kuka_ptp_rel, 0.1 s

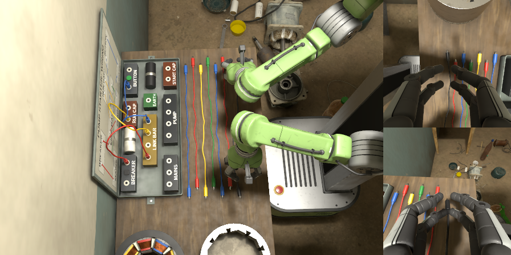R joints -34 -38 74 57 87 141 -34, 376 -176 64, 8 -64 -76, -100 -10 -2, 13, tips 18 -14 147, 18 14 147, -18 11 147, -18 -7 146. L joints -11 -47 82 72 115 139 -46, 382 192 97, 0 20 -98, 100 0 0, 13, tips 18 14 147, 18 -14 147, -18 -14 147, -18 15 147. Torso joints 757. Base. Camera 513 462 1274, 1 -33 -94, -100 2 -2

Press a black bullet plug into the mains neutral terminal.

R: PTP_REL {A1 3.46, A2 -1.23, A3 0.23, A4 3.84, A5 5.41, A6 -0.81, A7 -1.36}
R: GRIP(12.7)
L: PTP_REL {A1 -3.31, A2 1.53, A3 -1.00, A4 -3.12, A5 -5.29, A6 -0.31, A7 2.56}
L: GRIP(12.9)
